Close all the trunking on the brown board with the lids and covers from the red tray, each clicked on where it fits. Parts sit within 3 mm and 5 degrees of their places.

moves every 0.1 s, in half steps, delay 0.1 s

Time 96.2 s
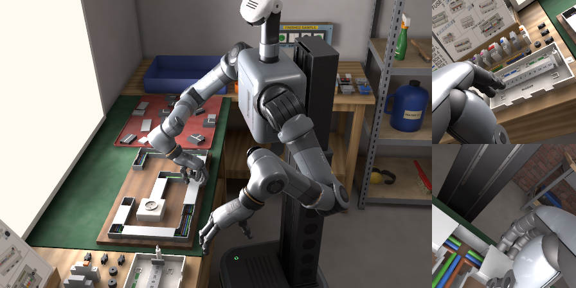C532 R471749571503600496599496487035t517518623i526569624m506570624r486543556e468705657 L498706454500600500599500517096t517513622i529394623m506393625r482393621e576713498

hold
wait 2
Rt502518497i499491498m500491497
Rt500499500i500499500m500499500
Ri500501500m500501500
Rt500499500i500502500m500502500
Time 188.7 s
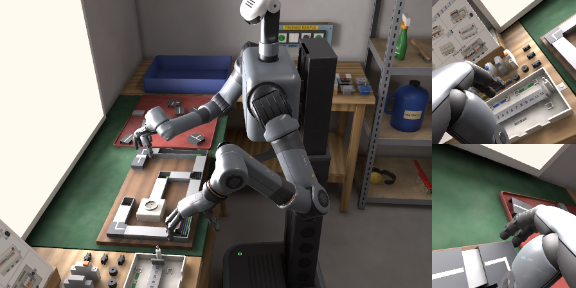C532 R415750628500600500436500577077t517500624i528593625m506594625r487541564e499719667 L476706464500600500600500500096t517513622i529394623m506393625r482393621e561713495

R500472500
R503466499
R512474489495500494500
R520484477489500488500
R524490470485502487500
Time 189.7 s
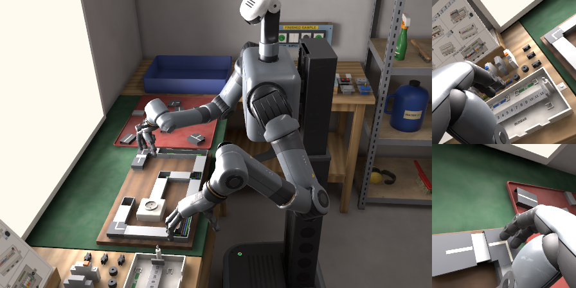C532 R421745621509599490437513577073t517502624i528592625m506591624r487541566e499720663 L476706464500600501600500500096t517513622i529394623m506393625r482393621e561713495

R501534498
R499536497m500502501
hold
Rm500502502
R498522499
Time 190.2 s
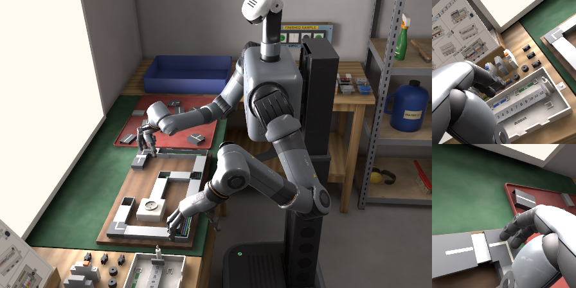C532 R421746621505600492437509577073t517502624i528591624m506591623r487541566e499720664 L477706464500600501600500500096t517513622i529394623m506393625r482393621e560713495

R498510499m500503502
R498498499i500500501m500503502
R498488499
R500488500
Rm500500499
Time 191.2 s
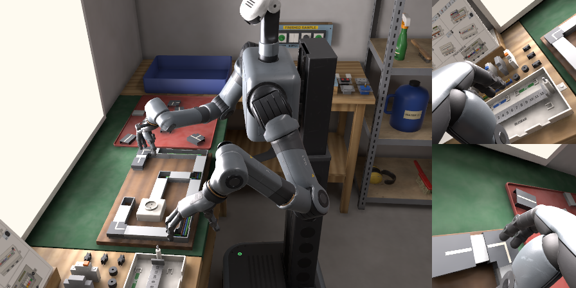C532 R421744622509599489437514576073t517503624i528592625m506592625r487541566e498720663 L476706464500600500600500500096t517513622i529394623m506393625r482393621e560713495

R507484565502500501500t499500500i500498500m500498500r500499500
R510494595504502501500t500511500i500495500m500494500r500500499e535492561
R513500617503502503500t500494499i500501499m500502500r500500501e548490574
R515500626503502503500m500502500r500500501e559488573
R516500631503502503500t500492500e563484568
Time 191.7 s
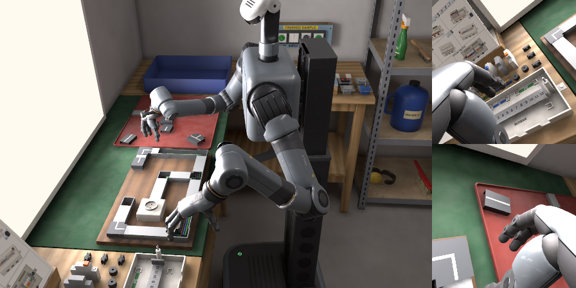C532 R424741645507599491438512577062t517509624i527588625m506587624r487540566e506719675 L476706464500600501600500500096t517513622i529394623m506393625r482393621e561713495

R514498630503502503500i500501500e562478561
R514500628503504503500e560476555
R514500628505504504500e558474550
R516502631e555474545
R516500631505502504500e553472538
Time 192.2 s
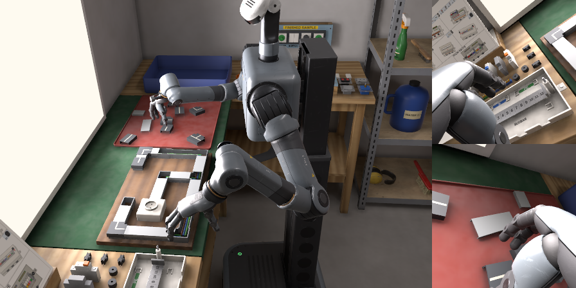C532 R428741680504600494439507579070t517503624i528590625m506590624r487540567e523713692 L476706464500600501600500500096t517513622i529394623m506393625r482393621e560713495

R516500631505504504500e549472532
R514500628505504504500e542472526
R516500631505502504500e536474524
R516500631505502504500e531476520
R516502629506504502500e522478517
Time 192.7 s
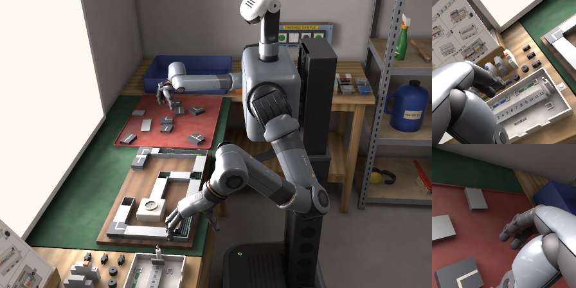C532 R432741716502600497441503580070t517503624i528590625m506590624r487540567e535705700 L476706464500600501600500500096t517513622i529394623m506393625r482393621e561713495

R516506624e514478515
R512516609503502503500e507484511
R510524587503502503500
R509534559
R503536537
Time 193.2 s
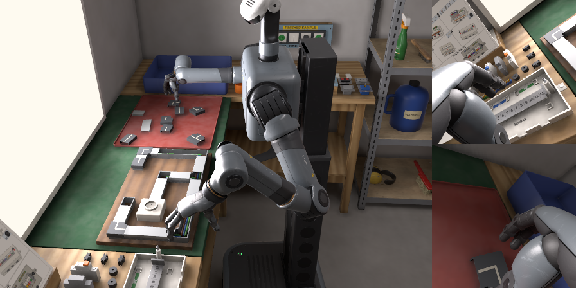C532 R436745745500600500442500582070t517503624i528590625m506590624r487540567e539700704 L476706464500600500600500500096t517513622i529394623m506393625r482393621e561713495

R502524515
R501508503
L500500500
hold
hold
hold
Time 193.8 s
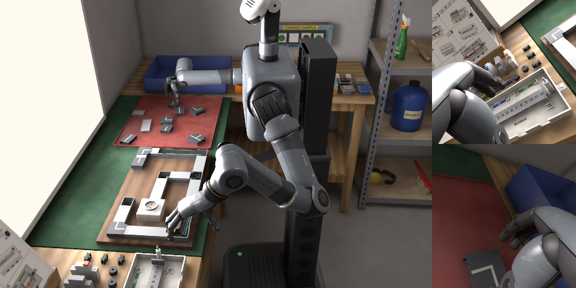C532 R436749748500600500442499582070t517503624i528590625m506590624r487540567e538701703 L476706464500600500600500500096t517513622i529394623m506393625r482393621e561713495

R498502499
hold
hold
hold
R499516497
R497534497501500498500
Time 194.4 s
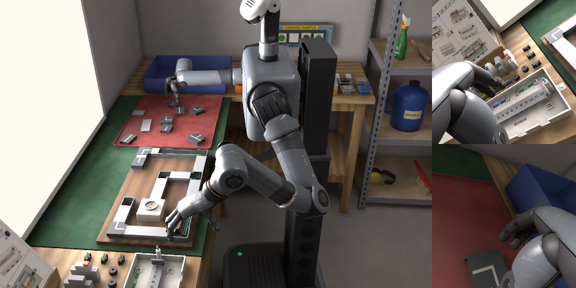C532 R436749748500600501442499582070t517503624i528590625m506590624r487540567e538701703 L476706464500600500600500500096t517513622i529394623m506393625r482393621e561713495

R497536497
R498524499
R501514498
hold
hold
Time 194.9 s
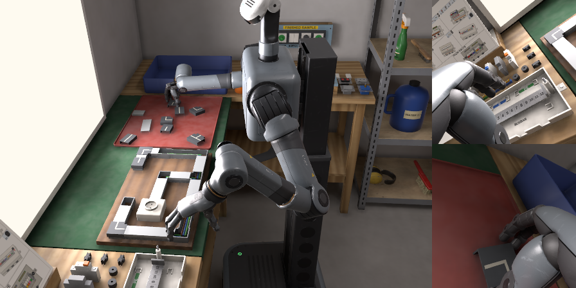C532 R435756747501600501442500582070t517503624i528590625m506590624r487540567e536703701 L476706464500600500600500500096t517513622i529394623m506393625r482393621e561713495

hold
hold
hold
R501498503
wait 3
Rt500504500i499494500m500495500
hold
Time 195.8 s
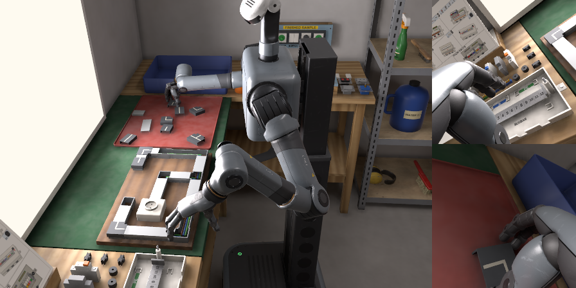C532 R436756748501600501442500582070t517503624i528590625m506590624r487540567e537703701 L476706464500600500600500500096t517513622i529394623m506393625r482393621e561713495

Rm500495500
Rt500503500i500495500m500495500
Rt500503500i500495500m500495500
Rt500499500i500495500m500500501
Rt500512500i500495500m500496499r500500499
Rt501526497i499490499m500490497r500500497
Rt502537494i499485498m500484496
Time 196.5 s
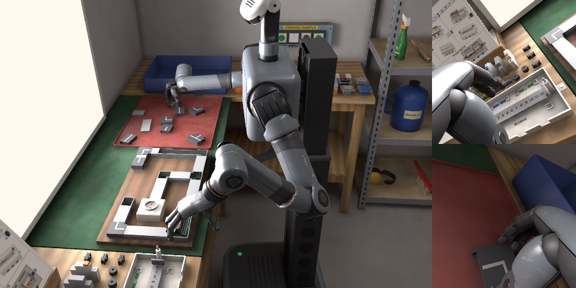C532 R436756748501600501442500582060t517505624i527582625m506583625r487540567e537703701 L476706464500600500600500500096t517513622i529394623m506393625r482393621e561713495

Rt503534494i499484498r500500497
Rt503534493i499481497m500481496r500500497e503488511
Rr500500497e507470523
R500500500r500500497e505456531
R498498499e502450532
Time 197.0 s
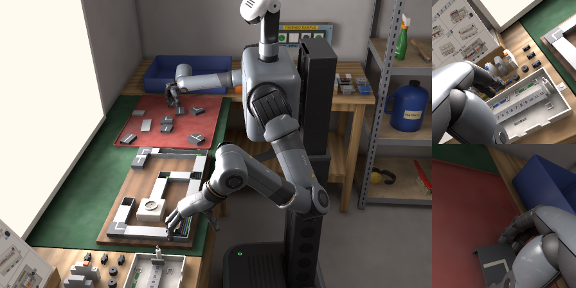C532 R436756748501600501442500582054t516511624i527581625m506582624r487540562e537701704 L476706464500600500600500500096t517513622i529394623m506393625r482393621e560713495

R500496500t504533493r500501497e501452530
R500476500e505458523
R499450496e508468515
R493436470r500501498e507476511
R486436437e502484507
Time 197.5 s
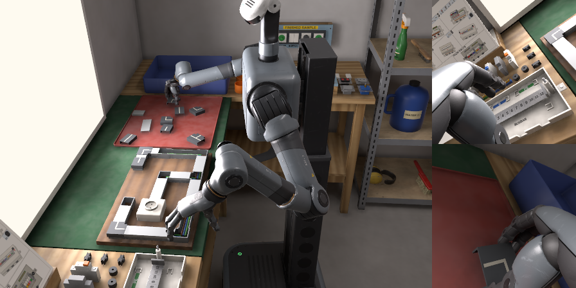C532 R436751747501600501443500582054t517511624i527581625m506582624r487541558e538689711 L476706464500600500600500500096t517513622i529394623m506393625r482393621e560713495

R479452405500498500500e493498502
R475472385e485512495
R477490373e476522490
R479498372498498499500e470526489
R486500372e467530485
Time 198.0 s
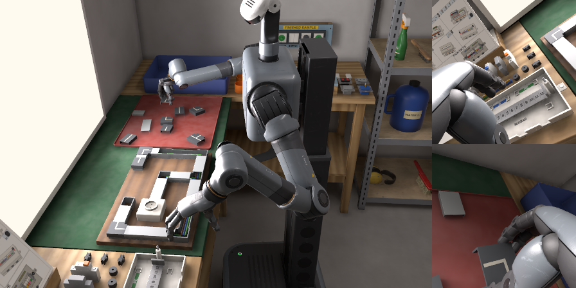C532 R431740725500600501442499581054t517511624i527581625m506582624r487542556e536690711 L476706464500600500600500500096t517513622i529394623m506393625r482393621e561713495

R488500372497498501500e462534480
R490500371e457536476
R493500370e449530476
R497500369498498499500e446528473
R498500372e444532464
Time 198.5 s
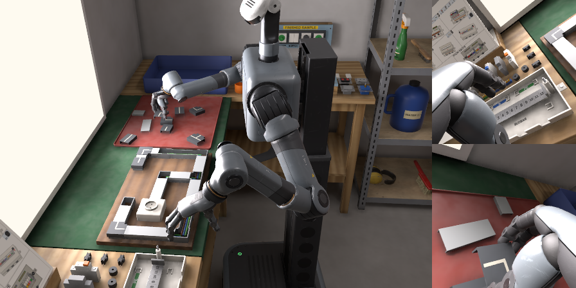C532 R427740687499600500441500581053t517511624i527581625m506581624r487542556e524698705 L476706464500600500600500500096t517513622i529394623m506393625r482393621e560713495

R502500373498498499500e443540455
R505500370e443542447
R509500371498498499500e446540439
R510500373e448536433
R512500395498498499500e458528441
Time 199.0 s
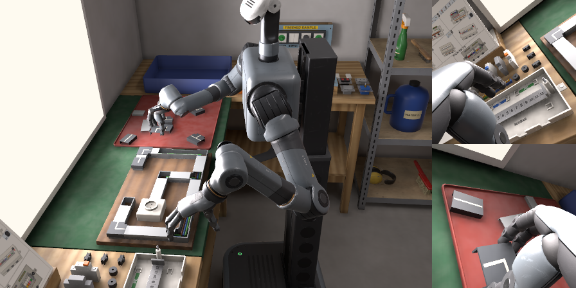C532 R428740651499600499440500580053t517511624i527581625m506581624r487542556e509708692 L476706464500600500600500500096t517513622i529394623m506393625r482393621e560713495

R511500419e469520452
R509500430496498501500e460498473
R507500423e415438511
R513500406e371390510
R519500393e367388475
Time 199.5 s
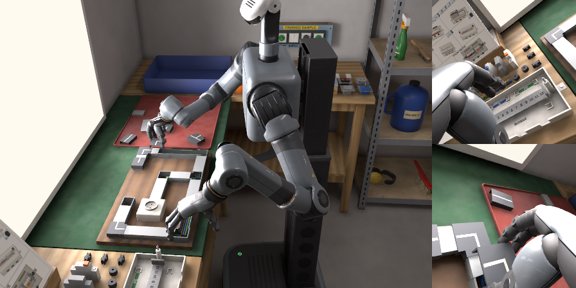C532 R430740626499600498438501579053t517511624i527581625m506581624r487542556e494707683 L476706464500600500600500500096t517513622i529394623m506393625r482393621e560713495

R526500382e386410437
R529500379e411436416
R527502393498498499500e440460412
R524504411e459474422
R519508433e477490438
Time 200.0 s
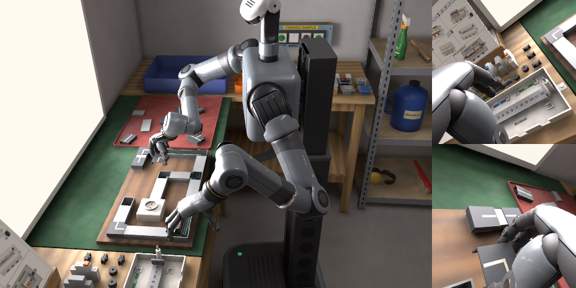C532 R437741597498600498438500579053t517511624i527581625m506581624r487542556e466686667 L476706464500600500600500500096t517513622i529394623m506393625r482393621e561713495

R513512452e491504455
R508508475e498506479
R502502492
R500500500498500499500
hold
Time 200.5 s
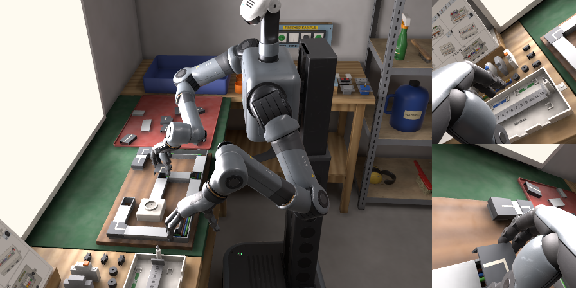C532 R440743586499600498438501579053t517511624i527581625m506581624r487542556e463686656 L476706464500600500600500500096t517513622i529394623m506393625r482393621e560713495

R499502502499500497500
R499512504493498489500
R500522508488498484500
R500522508
R501514504497500497500
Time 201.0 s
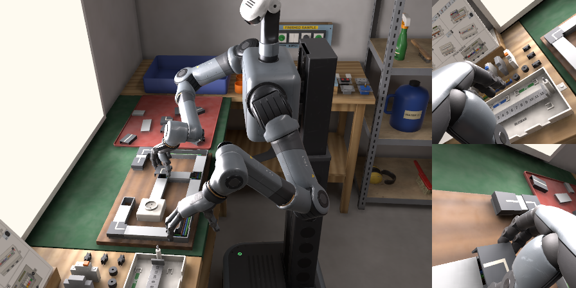C532 R440745586506600493438509578053t517511624i527581625m506580624r487542556e464687659 L476706464500600501600500500096t517513622i529394623m506393625r482393621e560713495

R504506495
R507502492
R506504494502500501500
R504504495503500503500
R504504495506500506500 L503500499
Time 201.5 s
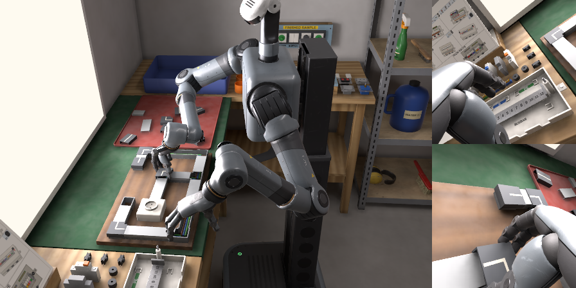C532 R440748586507599492438511578053t517511624i527582625m506581624r487542556e465688659 L476706464500600500600500500096t517513622i529394623m506393625r482393621e560713495

R504504495508500507500
R502506494508498507500
R501506496506498506500
hold
hold
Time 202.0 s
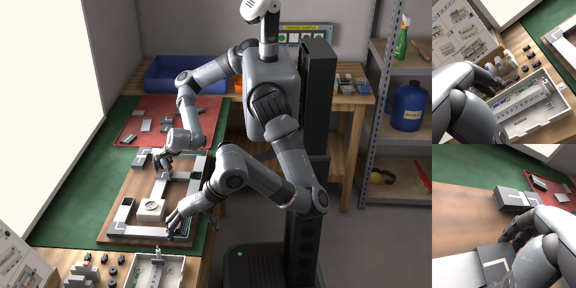C532 R441750586501600499438502578054t517511624i527582625m506581625r487542556e464688655 L476706464500600500600500500096t517513622i529394623m506393625r482393621e561713495

R501500498500500500500
hold
R501504498
R500518500 L497500501
R500532500e502504494
R501534498
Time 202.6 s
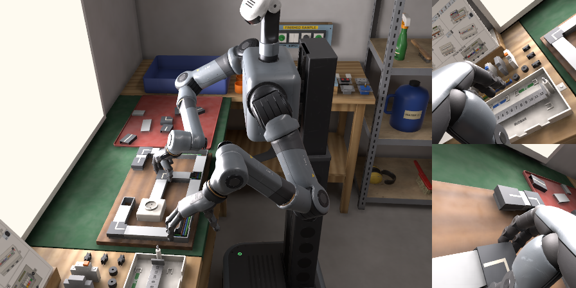C532 R441751586501600499438501578054t517511624i527582625m506580624r487542556e464689655 L476706464500600500600500500096t517513622i529394623m506393625r482393621e560713495

R501536498
R501536498 L495504496
R501534498
R501526498
R501516498
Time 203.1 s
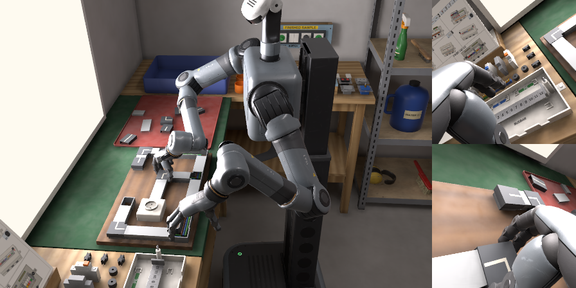C532 R441751586499600499438500579054t517511623i527582624m506581624r487542556e464688654 L477706464500600500600500500096t517513622i529394623m506393625r482393621e561713495

R501504498 L494500498
R501496498
R501496498
hold
R501496498 L500500500
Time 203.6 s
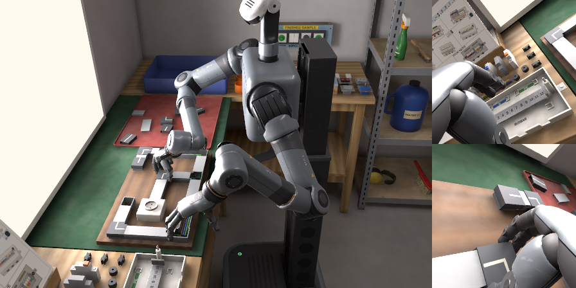C532 R440751586501600500438501578054t517511623i527582624m506580624r487542556e464689655 L476706464500600500600500500096t517513622i529394623m506393625r482393621e560713495

hold
Rt501526496i499485498m500488497r500501500
R501498498t500509500i500495500m500496500r500501500
R501500498t500499500i500501500m500501500r500499500
Rt500499500i500501500m500501500r500499500
Rt500498500i500502500m500502500
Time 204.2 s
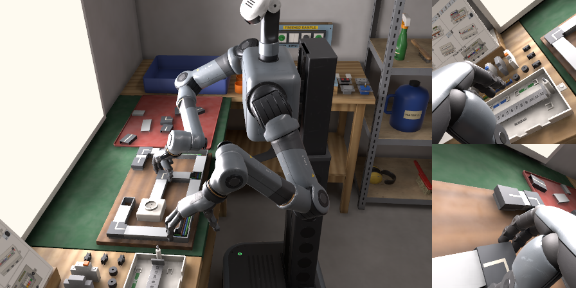C532 R441751586501600500438501578057t517509624i527584624m506582625r487542556e464689655 L476706464500600500600500500096t517513622i529394623m506393625r482393621e560713495

R501498498t500498500i500502500m500502500
R500492500t500494500i500505500m500505500r500500502
R500474500i501505500m500506500r500499505
R498456508500498500500t500498500i500504500r500500506e488472511
R484456537500492500500i500500501m500501500r500499506e481440540
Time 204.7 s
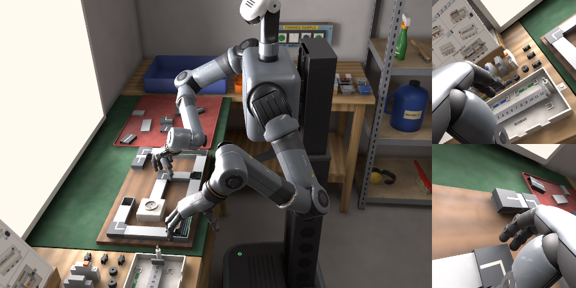C532 R441747586501600499438501578069t517504624i527590624m506589625r487541560e464688655 L476706464500600500600500500096t517513622i529394623m506393625r482393621e560713495

R469468572502488501500i500498500m500499500r500499505e490434572
R463482599500482500500t500501500r500499504e509444597
R462492614500478500500t500501500m500499500e529452614
R467498620500476500500e544450614
R472500621502474501500e559452613
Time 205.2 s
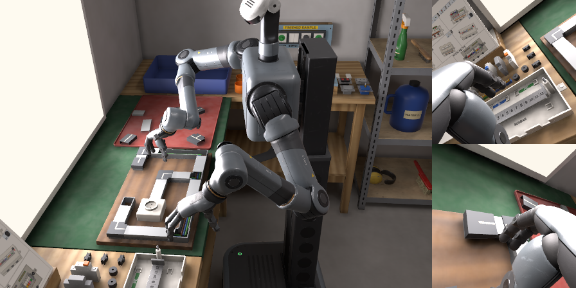C532 R432741609501600499426501568067t517505624i527588625m506588625r487540566e465673676 L476706464500600501600500500096t517513622i529394623m506393625r482393621e560713495

R477500621502474501500e575462607
R482500624502474501500e585454598
R486500624501474503500
R493500623499474502500
R500500626500474500500
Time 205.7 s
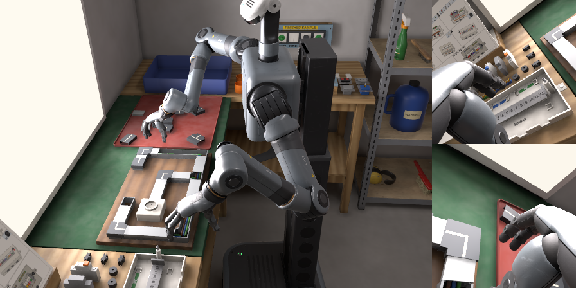C532 R428741642500600500412500547067t517505624i527588624m506588625r487540566e485660704 L476706464500600501600500500096t517513622i529394623m506393625r482393621e560713495

R505500625500474500500
R510502623499476502500
R514508617499478502500
R516516602500482500500
R515524578500486500500
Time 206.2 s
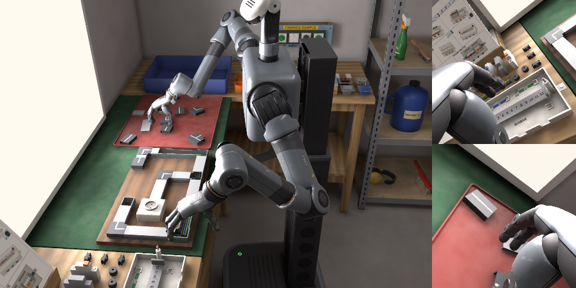C532 R430742675500600500403500526067t517505624i527588624m506588625r487540566e513646715 L476706464500600501600500500096t517513622i529394623m506393625r482393621e560713495

R512532554 L500500500
R509536532500498500500
R504524514
hold
hold
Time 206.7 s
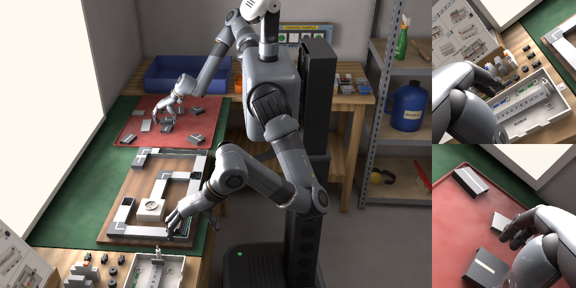C532 R433749685500600500402500521067t517505624i527588624m506588625r487540566e518645716 L476706464500600500600500500096t517513622i529394623m506393625r482393621e560713495

R500498500
Rt500502500i500496500m500497500
R499504502t500505500i500495500m500495500
R499508502
R501508503t500503500m500498500
R501510503t501514499i499492500m500493499r500500498
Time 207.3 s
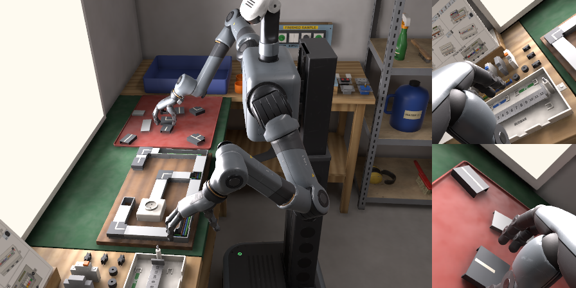C532 R433750686500600500402500521058t517509624i527584624m506584625r487540566e518645716 L476706464500600500600500500096t517513622i529394623m506393625r482393621e561713495

R501516503t500504500i500497500m500498500r500500501
R500524500t500499500i500501500m500501500r500500501
R500526500e485508500
R500522500m500502500
hold
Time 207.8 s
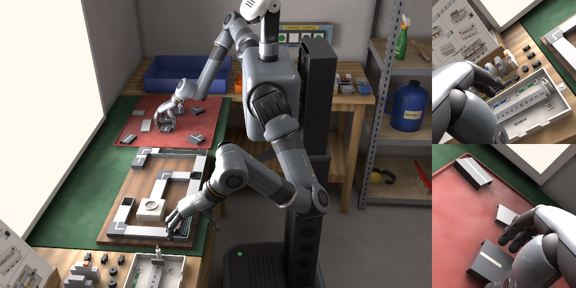C532 R433755686500600500402500521054t517512624i527582625m506583625r487540567e515647716 L476706464500600500600500500096t517513622i529394623m506393625r482393621e561713495

R502504501
hold
hold
Rt500503500i500497500m500497500
Rt500506500i500495500m500495500
Rm500495500
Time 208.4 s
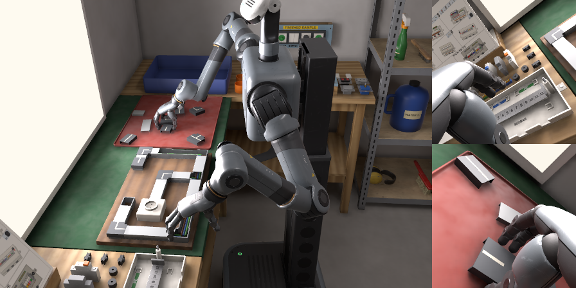C532 R433756686500600500402500521055t517511624i527582625m506583625r487540567e515648716 L476706464500600500600500500096t517513622i529394623m506393625r482393621e561713495

Rt500505500i500495500m500495500
Rt500504500i500495500m500495500
Rt500499500m500498500
Rt500506499i500498500m500498499r500500499
Rt501520496i499493499m500492498r500500497
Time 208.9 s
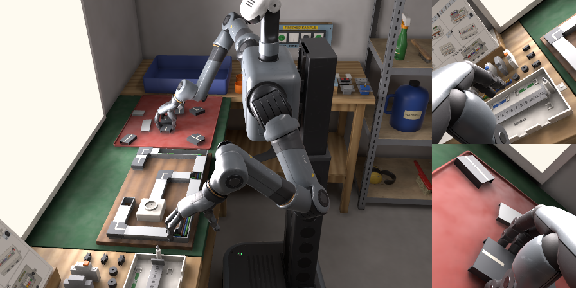C532 R433756686500600500402500521045t517515624i526576625m506577625r487540567e515648716 L476706464500600500600500500096t517513622i529394623m506393625r482393621e561713495

Rt503533492i499487498m500487496
Rt503533491i499484497m500485496r500500497
R500496500t504534490i499482496m500482495r500500497
R500476500r500500497
R497452495r500500497
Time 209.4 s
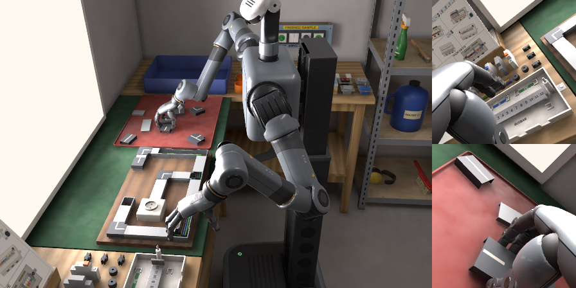C532 R433756686500600500402500521041t516519623i526576625m506576624r487540563e515648716 L476706464500600500600500500096t517513622i529394623m506393625r482393621e561713495

R491438474r500500497
R481438446
R472452416500498500500r500501497
R464472392
R464488382501498498500
